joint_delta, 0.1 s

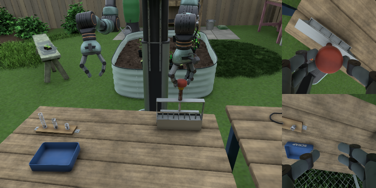R joints 19 -2 90 6 -90 -111, 586 -196 257, 31 13 -94, -39 92 0, 31, tips 0 -25 145, 12 24 146, -12 24 146. L joints 35 -5 64 -4 -99 130, 598 196 241, 0 0 -100, 62 -78 0, 38, tips 0 29 145, 12 -26 146, -12 -26 146. Torso joints 890. Base. Camera 1347 181 618, -84 -18 -50, -19 98 -4

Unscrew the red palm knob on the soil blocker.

R500500500500500500501t500500500i500500500m500500500 L500501502502499778486t500499500i500501500m500501500 B500500500
